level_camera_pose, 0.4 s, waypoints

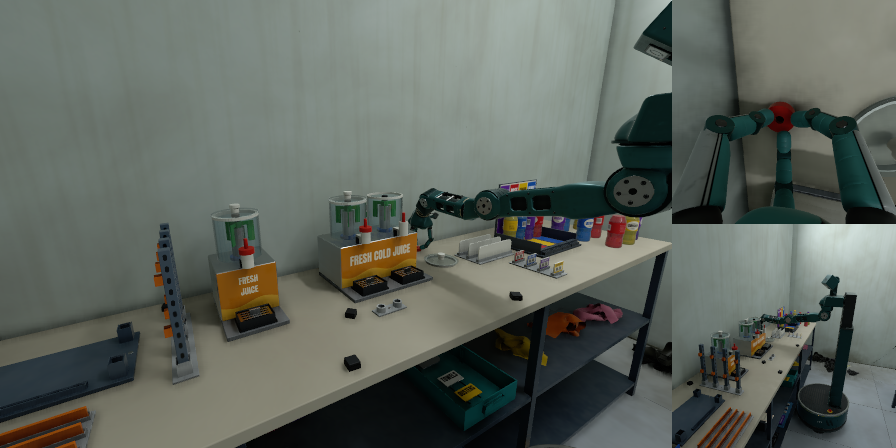R 331 425 1260, -6 99 13, 6 14 -99, 22, tips 0 -23 152, 16 9 149, -15 8 150. Base. Camera 452, -1 24 97, 100 4 0
R583606565494599513506514401022t500500500i500500500m500500500 B500500500

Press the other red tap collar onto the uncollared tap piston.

R583603565494599513506514401007t500518491i484490490m518490489
